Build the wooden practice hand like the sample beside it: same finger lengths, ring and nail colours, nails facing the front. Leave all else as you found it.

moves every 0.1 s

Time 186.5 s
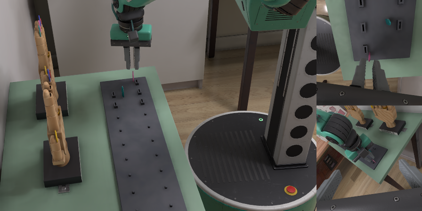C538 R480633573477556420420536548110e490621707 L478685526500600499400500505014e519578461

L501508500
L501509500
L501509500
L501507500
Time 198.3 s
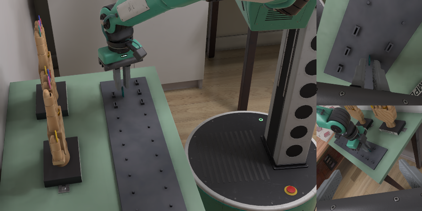C538 R480633573477556420420536548110e490621707 L472689507499600499412499453014e526581453

L501504500
L501502500
hold
hold
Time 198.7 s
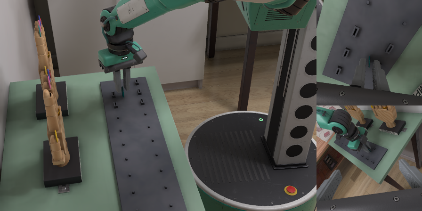C538 R480633573477556420420536548110e490621707 L472690506499600499412499453014e526581453

L501499501501500500486
hold
L501499500500500500500
hold
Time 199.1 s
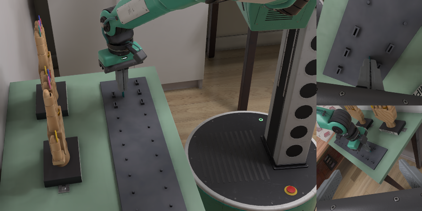C538 R480633573477556420420536548110e490621707 L472690506500600500412499453001e526581453

L501498500
L501492500
L501483499
L500470496500501500500
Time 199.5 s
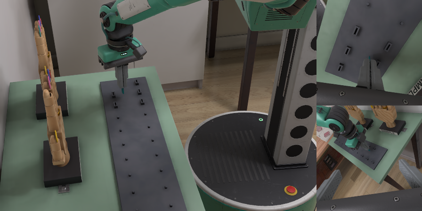C538 R480633573477556420420536548110e490621707 L472685506500600500412499453001e527580452

L498458490
L496453482499502500500
L495453474499504500500
L493456468500505500500
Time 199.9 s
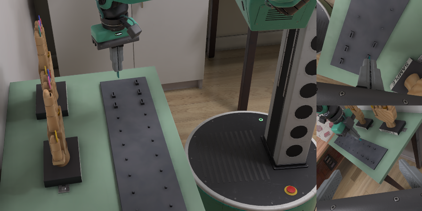C538 R480633573477556420420536548110e490621707 L470666497499600500410499457001e538575448

L491459463500505500500e523503486
L491462461500506500500
L490464459499506500500
L489466458499506500500
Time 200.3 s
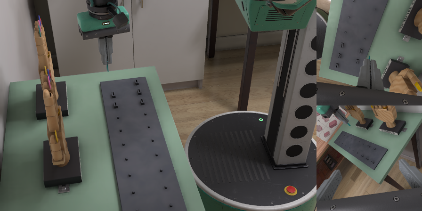C538 R480633573477556420420536548110e490621707 L466650479499600500406499465001e548576442

L487468457499507500500
L486470456499507500500
L486473455499506500500
L485474455500505500500
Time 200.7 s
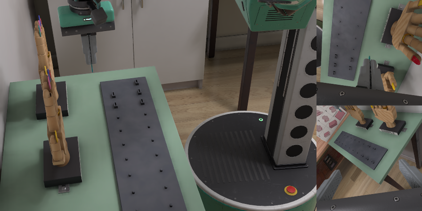C538 R480633573477556420420536548110e490621707 L460637460500600500403500475001e551577441

L483475454500504500500
L481478454499504500500
L479480456499503500500
L477485462
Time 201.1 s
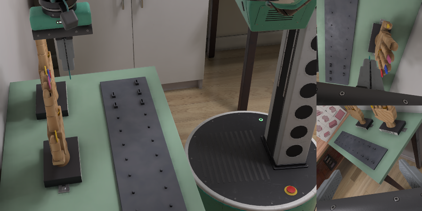C538 R480633572477556420420536549110e490621707 L451628440500600501402500479001e546576443

L476490470
L481495481
L487499491
L494500498
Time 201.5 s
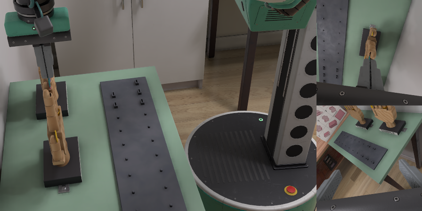C538 R480633573477556420420536548110e490621707 L444627432500600500402500479001e537577448

hold
hold
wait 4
L501498502
hold
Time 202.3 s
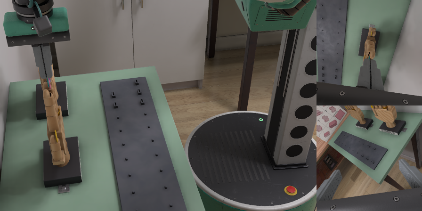C538 R480633573477556420420536548110e490621707 L444627432500600500402500479001e536577448

hold
hold
L502503501500500501500
L502508501
L502510501499500501500
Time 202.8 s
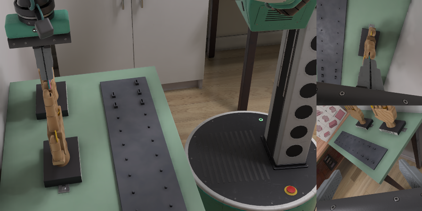C538 R480633573477556420420536548110e490621707 L444629432499600500402499479001e537578447

L501510501
L501508501
L501505501
L501502501
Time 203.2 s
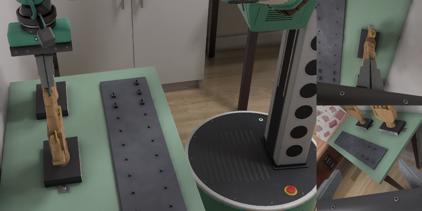C538 R480633573477556420420536548110e490621707 L444633432499600499402498479001e537579446

L500501501
L501502501
L501503501
hold
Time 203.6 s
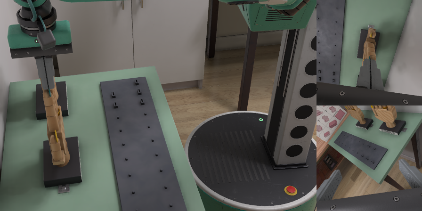C538 R480633573477556420420536548110e490621707 L444634432499600499402498479001e537580446

hold
hold
L501502501
L501505501
L501507501
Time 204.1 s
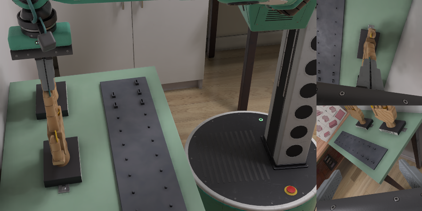C538 R481633573477556420420536548110e490621707 L444635432499600499402498479001e537580446

L501508501
L501511500
L501513500
hold
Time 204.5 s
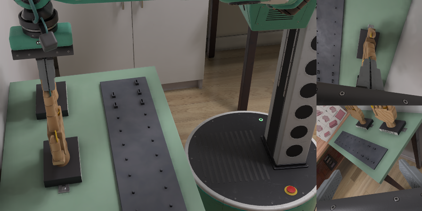C538 R481633573477556420420536548110e490621707 L444635432498600498402497479001e537580446

hold
L501509499
L501505499
L501502499
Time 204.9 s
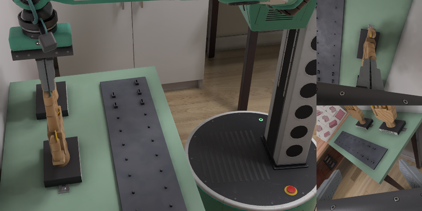C538 R480633573477556420421536548110e490621707 L444635432498600499402498479001e537580446

L501501500
L502500500
hold
hold
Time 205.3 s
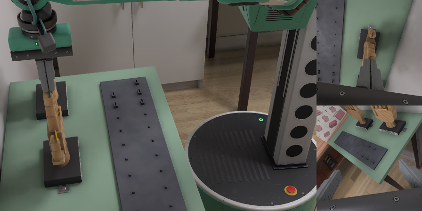C538 R480633573477556420420536548110e490621707 L444635432499600499402498479001e537580446

L501500501500500500500
L501500501500500500512
hold
hold
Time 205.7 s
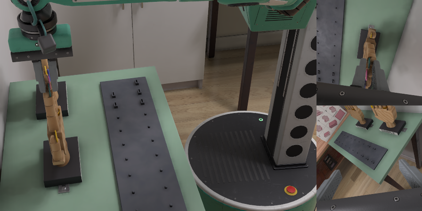C538 R480633572477556420420536548110e490621707 L444636432499600499402499479013e537580446

hold
L501497501
L501493501
L502488502
L506486503
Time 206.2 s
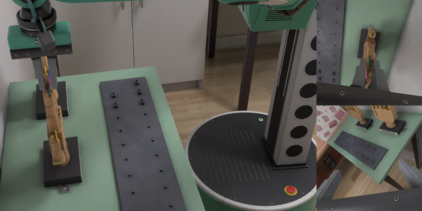C538 R480633572477556420420536548110e490621707 L444633432499600499402499479013e537579446

L512486503
L524489505
L536493508500500500540
L546497509500500500540
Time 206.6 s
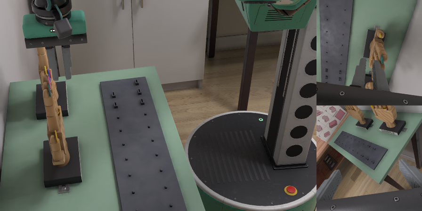C538 R480633573477556420420536548110e490621707 L453629434499600499402498479023e547578442

L549499510500500500540
L550502510500500499540
L549503510501500499540
L543504509501500499526
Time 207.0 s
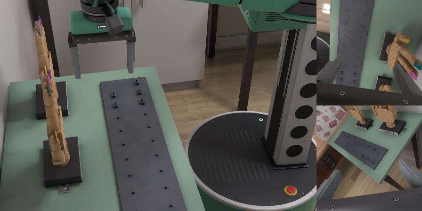C538 R481633573477556420420536548110e490621707 L471630438499600499402498480095e567584433

L535503508
L524502506
L515501504500500500500
L508500502
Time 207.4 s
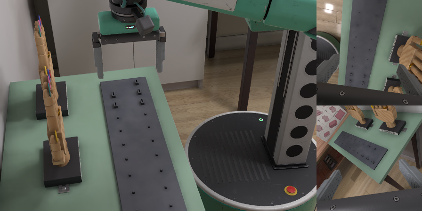C538 R480633573477556420420536548110e490621707 L484632441499600500402499480110e576591429

hold
hold
hold
hold
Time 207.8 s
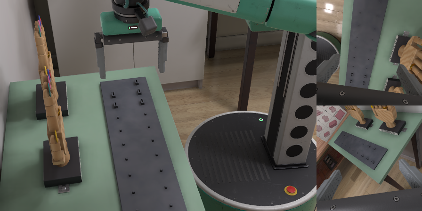C538 R480633573477556420420536549110e490621707 L485632441499600500402499480110e577592429

hold
hold
hold
hold
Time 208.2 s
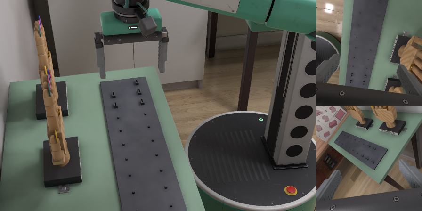C538 R480633572477556420420536548110e490621707 L485632441499600500402499480110e577592429

done
